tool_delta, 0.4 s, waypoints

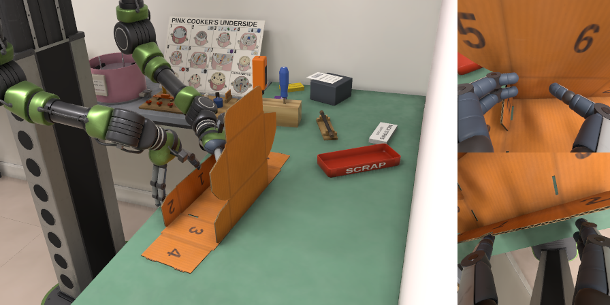R -157 643 1017, 23 97 10, -63 23 -74, 126, tips 0 -75 146, 12 74 147, -12 73 147. L 28 606 1048, 78 30 -54, -57 0 -82, 44, tips 0 31 129, 12 -30 131, -12 -30 131. Base. Camera 696, -2 48 88, 100 5 0

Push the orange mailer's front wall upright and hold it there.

R501504496495500498500t500498499i500500500m500499501 L489499502504524500501t500500500i500500500m500499502 B500500500
